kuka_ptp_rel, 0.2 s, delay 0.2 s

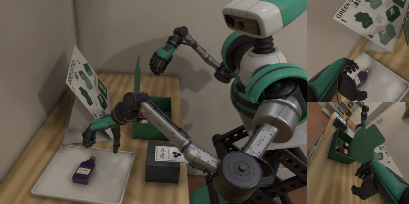R joints 7 46 34 126 86 -91 -46, 424 -332 143, 27 0 -96, 49 86 14, 30, tips 15 25 124, 21 69 125, 4 70 125, -12 70 122, -28 72 109. L joints 68 54 -50 107 53 -71 22, 598 214 104, 8 10 -99, -94 35 -4, 70, tips 14 -4 124, 21 -89 126, 4 -89 126, -13 -90 122, -28 -91 109. Torso joints 177. Base. Camera 432 921 671, 1 -87 -49, -100 -4 4

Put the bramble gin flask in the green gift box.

R: GRIP(30.2)
L: PTP_REL {A1 0.66, A2 -1.55, A3 -0.10, A4 -3.05, A5 -1.50, A6 0.37, A7 0.51}
L: GRIP(70.4)
